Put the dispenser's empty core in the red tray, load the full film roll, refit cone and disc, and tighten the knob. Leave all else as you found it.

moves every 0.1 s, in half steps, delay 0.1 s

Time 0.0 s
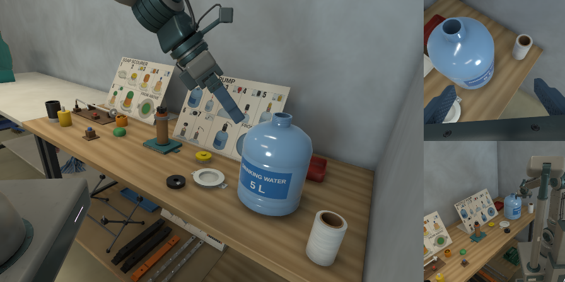C525 R510537365563578502510494401110e407453321

hold
B501500503
B502500511
B505500523
B507500535
R500500502 B509500546
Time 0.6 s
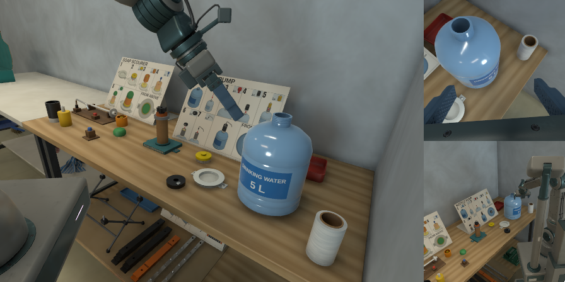C525 R509537370563578504514494401110e408453322

B511501555
R498500502 B513501564
B515501570
B516501575
R500500502 B516501580
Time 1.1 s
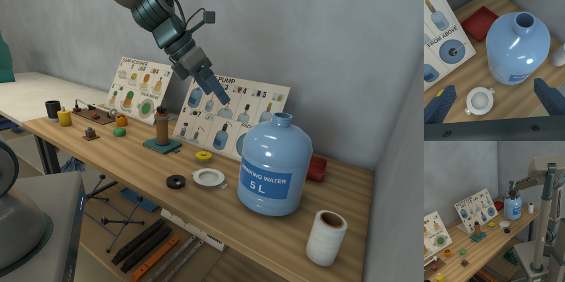C525 R501537397560578517535494407110e413453327

B517501583
B517502584
B517502583
B516501580
B516501575
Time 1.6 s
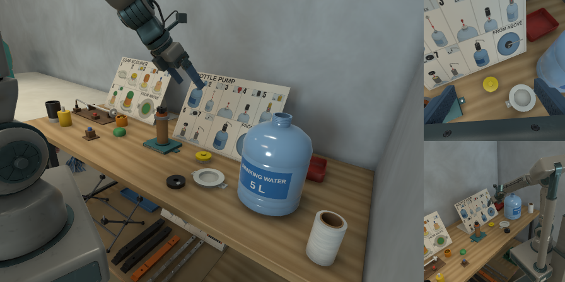C525 R481537429552578534561494421110e417453336

B515501570
B513501563
B511501554
R502498498 B509501544
R502500498 B507501534
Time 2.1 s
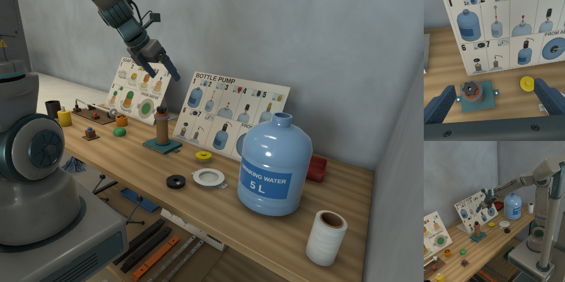C525 R459537449543578545577494437110e418453345

R502500498 B505501522
B502500511
R502500498
hold
hold
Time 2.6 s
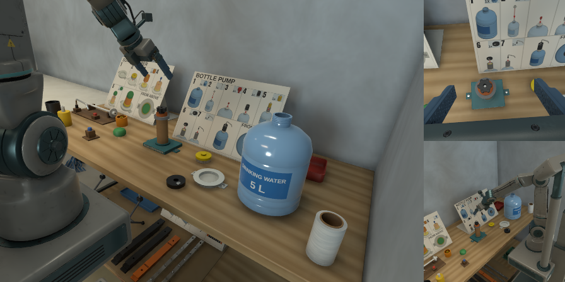C525 R453537453541578548581494442110e418453347

hold
hold
R500500504500504504460
R501502508497510508460
R503502512495518510463
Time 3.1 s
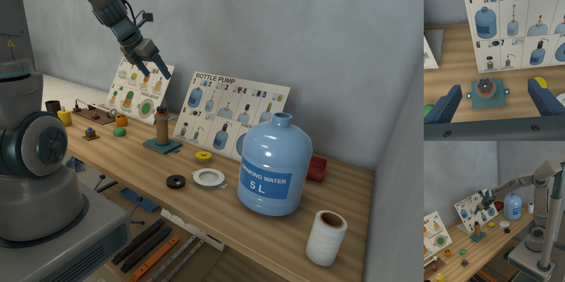C525 R454537453540579547580495440077e418453347

R503502516495522514500
R500504518495526518500
R502506518494530520500
R502510518494530520500
R502512518494530520500
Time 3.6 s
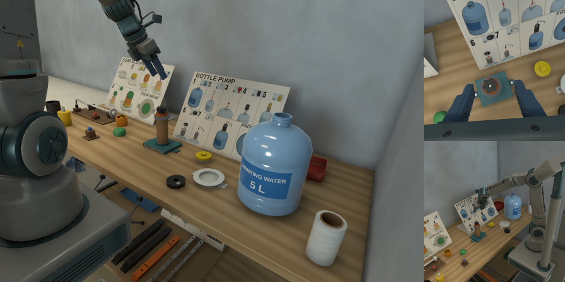C525 R454538457537587534564502423056e419454356

R503512516492532519500
R501512514492532519500
R499516514494530520500
R499518512494530520500
R499522510492530521500
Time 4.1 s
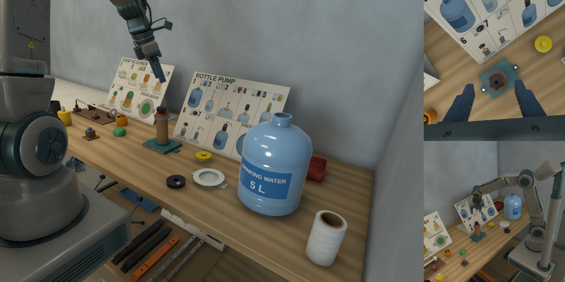C525 R454542461528594519540506409056e421457368

R499524510492532521500
R497526508494532520500
R498528504494530520500
R498530502494530520500
R498534502492530519500
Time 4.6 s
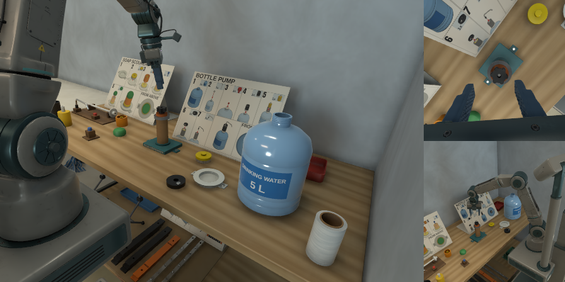C525 R453549463514599507512505401056e425461379

R496532500495528518500
R496528498495522516500
R498522496497516512500
R498516500497510508500
R498508500500506504500
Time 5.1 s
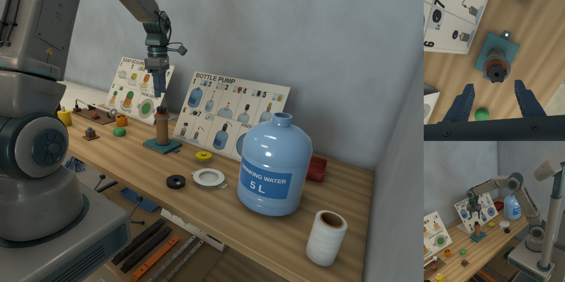C525 R453556463501600501491501400056e428464385

hold
hold
hold
R502502500500504500496
R502506498500512500500
